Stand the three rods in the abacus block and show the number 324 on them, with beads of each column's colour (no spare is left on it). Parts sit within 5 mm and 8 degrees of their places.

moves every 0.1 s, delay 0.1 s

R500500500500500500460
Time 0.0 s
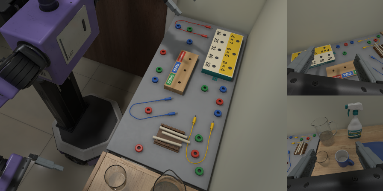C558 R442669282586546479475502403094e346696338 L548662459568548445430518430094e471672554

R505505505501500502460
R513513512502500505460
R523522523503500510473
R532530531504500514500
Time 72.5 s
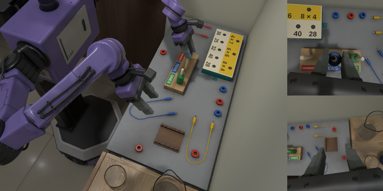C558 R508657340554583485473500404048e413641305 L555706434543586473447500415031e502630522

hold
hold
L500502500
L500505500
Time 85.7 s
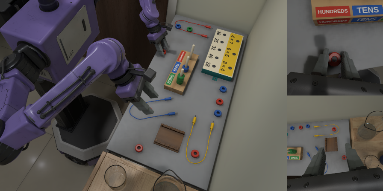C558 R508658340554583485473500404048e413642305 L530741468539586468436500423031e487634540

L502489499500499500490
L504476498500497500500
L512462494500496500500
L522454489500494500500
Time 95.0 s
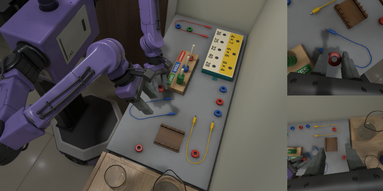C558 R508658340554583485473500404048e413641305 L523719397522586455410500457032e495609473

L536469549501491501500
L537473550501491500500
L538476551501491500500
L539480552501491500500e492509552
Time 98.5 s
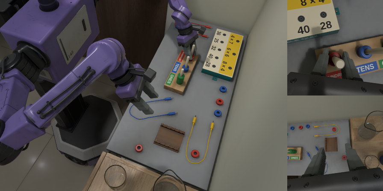C558 R508658340554583485473500404048e413641305 L563730451534587464428500431040e502626517

hold
L500497500
L500486500
L499472500
L498455501
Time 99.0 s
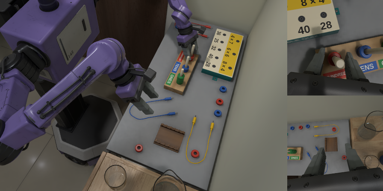C558 R508658340554583485473500404048e413641305 L563729452534587465428500431048e502626518

L496444500
L491442490500501500500e478482512
L485449477500502500500e483479499
L477465460500504500500e492478484
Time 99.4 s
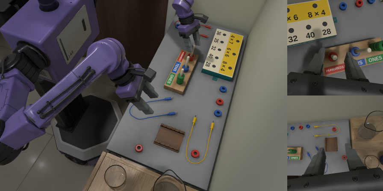C558 R508657341554583485473500404048e413641305 L562712451534587464428500431048e495621524

L471479449500505500500e500479473
L467490442500506500500e504480465
L466494441499506500500e505482461
L466496441499507500500e505484459
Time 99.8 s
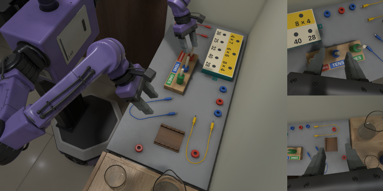C558 R508657340554583485473500404048e413641305 L554702436533587463424500434048e493614516

L466495441499507500500
L466497441499507500500
L466498441499506500500
L467502441499506500500
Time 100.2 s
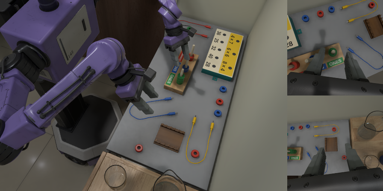C558 R508657341554583485473500404048e413641305 L542701415530587460420500441048e495609502

L467505441499506500500e499496449
L467510442499506500500e497499447
L467514442499506500500e496502445
L468519444499507500500e496507445
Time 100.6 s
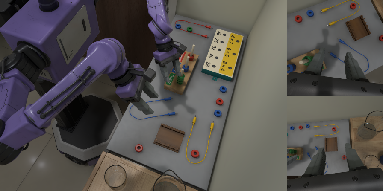C558 R508658340554583485473500404048e413642305 L531702395527586458416500446048e495607484

L468523445499507500500e495511445
L469526446498506500500e494515446
L470528447498506499500e492519447
L470529447498506499500e491523448
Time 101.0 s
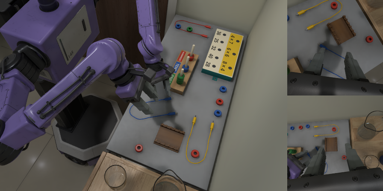C558 R508658340554583485473500404048e413642305 L520710376524586455412500453048e493610465

L470530447499507499500e491527450
L470529447499506500500
L471529447499506500500e497538460
L472528448499506499500e504547467
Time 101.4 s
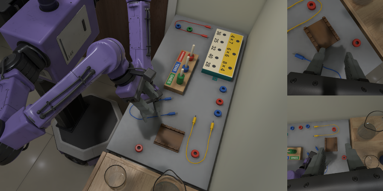C558 R508657340554583485473500404048e413641305 L509720358521586453409500459048e491619448

L473527451499506499500e507552473
L479522460499505499500e506547480
L485516471e503536486
L492509483
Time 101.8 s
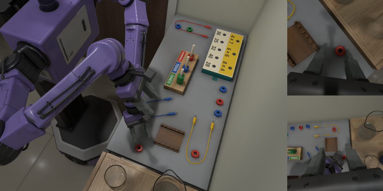C558 R508658340554583485473500404048e413642305 L499730341518586452406500466048e492636437

hold
L500501498499501500500
hold
hold
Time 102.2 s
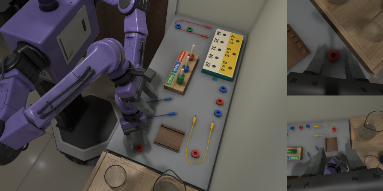C558 R508657340554583485473500404048e413641305 L497732337517585451406500467048e492641435

hold
L501510498e502511498
L501521496e504523497
L502526495e505530496
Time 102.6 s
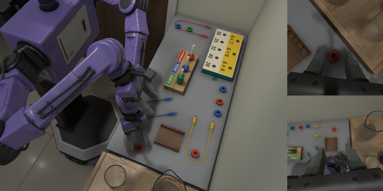C558 R508658340554583485473500404048e413642305 L497733336517585450405500468048e493642435

L502523495e505528498
L502515497e505522500
L501508499e504514501
L500503500e502506501
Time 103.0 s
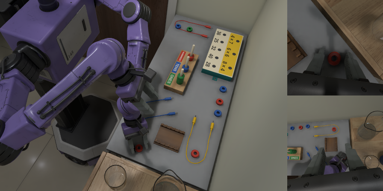C558 R508658340554583485473500404048e413641305 L498741335517585451405500468048e495652434

Le501502501
hold
L500500500500500500460
L500499500500499500460
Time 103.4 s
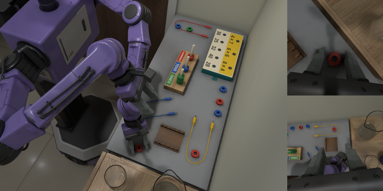C558 R508658340554583485473500404048e413642305 L498742335517585450405500468048e495653435

L500500500500499500468
L500500500
L500498501
L502487504500498500500e507495508
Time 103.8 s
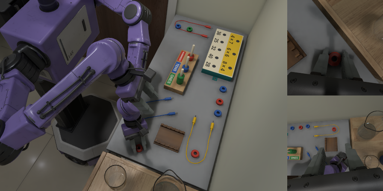C558 R508658340554583485473500404048e413642305 L498742335517585451406500467032e495653435

L506475510500496500500e511486513
L515467524500492500500e517474524
L523467539500490500500
L529469551500489500500
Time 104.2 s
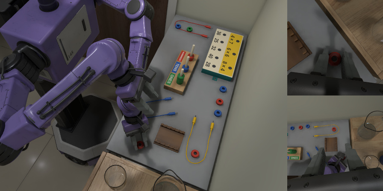C558 R508658340554583485473500404048e413641305 L500735338519585451407500463032e498649439

L531470556500488500500
L532471557501488500500
L532471557501488500500
L533472557501488500500
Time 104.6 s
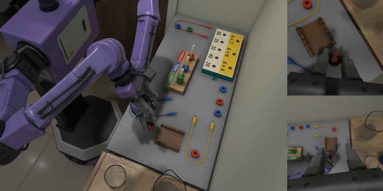C558 R508658340554583485473500404048e413642305 L510724356526585454413500451032e505637454

L533473558501488500500e506472551
L533475559501487501500e503475552
L533476559501487501500e500478553
L533479560500488500500e498483554
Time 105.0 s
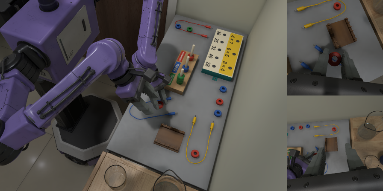C558 R508658340554583485473500404048e413642305 L521715375532585458421500439032e508627471

L534481560501488500500
L534484561501488500500
L535486562501488500500
L535488562500488500500
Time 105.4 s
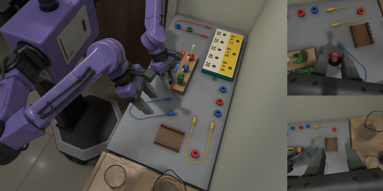C558 R508658340554583485473500404048e413642305 L533708396538585463430500428032e507622490

L535489563500488500500
L535490563501487501500
L534491563501487501500
L534494562501487500500
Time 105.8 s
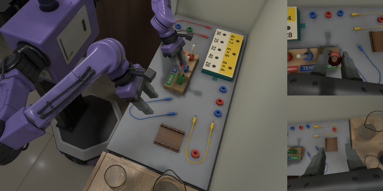C558 R508658340554583485473500404048e413642305 L544704417543585468441499419032e503622509

L534498562501488500500
L534504562501488500500
L532510559501489500500e488513530
L526512548501490500500
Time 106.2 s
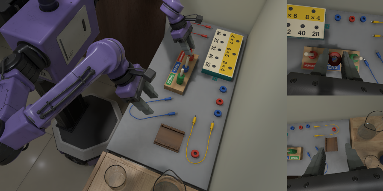C558 R508658340554583485473500404048e413642305 L556702438546585475453499412032e498626523

L519510534500493500500
L511506520
L506503510500498500500
hold
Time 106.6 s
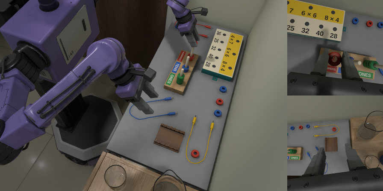C558 R508658341554583485473500404048e413641305 L563706451548585479461499408032e496629530

hold
hold
L500503500
L500506500
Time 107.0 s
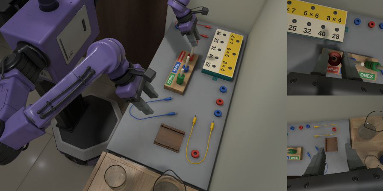C558 R508658340554583485473500404048e413641305 L564706452548585480462500408032e496630530

L500509500
L500513500
L500522500
L500532500
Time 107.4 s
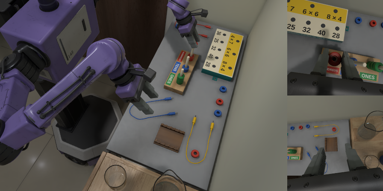C558 R508658340554583485473500404048e413641305 L564709452548585480462500408032e496630530

L500539500
L500541500
L499533500
L499522500
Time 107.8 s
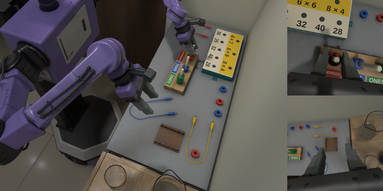C558 R508658340554583485473500404048e413641305 L564723452548585480462500408032e500634527

L499510500
hold
hold
hold
L500500500500500500516
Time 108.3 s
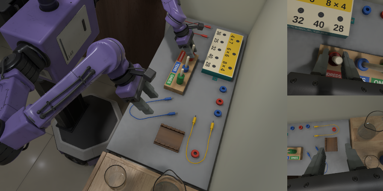C558 R508657340554583485473500404048e413641305 L564726452548585480462499408032e502636526

hold
hold
L495496503
L487491506
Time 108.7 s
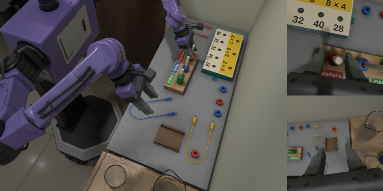C558 R508658340554583485473500404048e413641305 L564727452548585480462499408048e502636526

L478480509
L471470511
L471459511
L474453509501499500540
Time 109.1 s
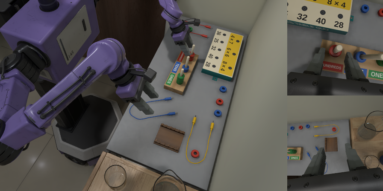C558 R508658340554583485473500404048e413641305 L558721455549585479462499408048e497635532

L479450507501499500540
L482451505501500501529e478507522
L485458504e484516520
L488467503e491519515
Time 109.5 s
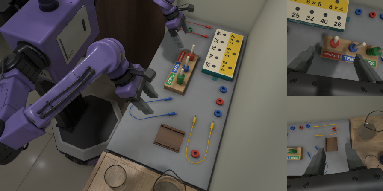C558 R508658340554583485473500404048e413642305 L550704457549585480462500407094e487635541

L493479503e496514508
hold
L499497500
hold
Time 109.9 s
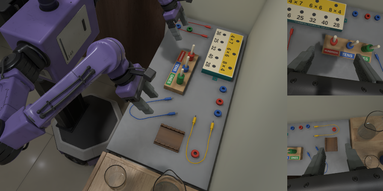C558 R508657341554583485473500404048e413641305 L547695458548585480462500408094e485640545

hold
hold
hold
hold
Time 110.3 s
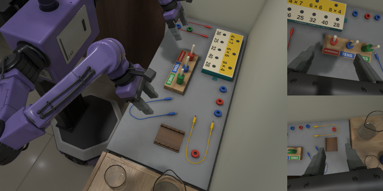C558 R508658340554583485473500404048e413641305 L547695458548585480462500408094e485640545

hold
hold
hold
hold
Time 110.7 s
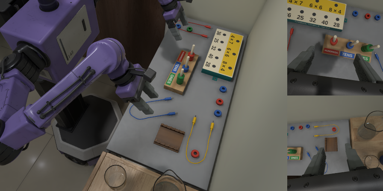C558 R508658340554583485473500404048e413641305 L547695458548585480462500408094e485640545

done
